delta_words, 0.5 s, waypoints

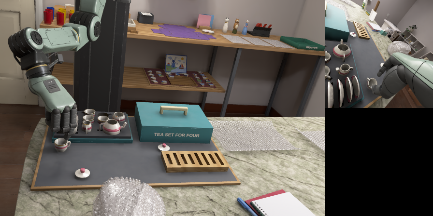R -230 479 763, 0 100 2, 79 1 -61, 18, tips 20 30 148, 20 82 150, 8 52 89, -13 48 79. Base. Camera 557, 6 43 90, 99 -14 0

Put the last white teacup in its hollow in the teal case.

R right 1 down 14 tipnear 1 cw 1 close 1t500499500i500499500m500500500r500500500 B500500500
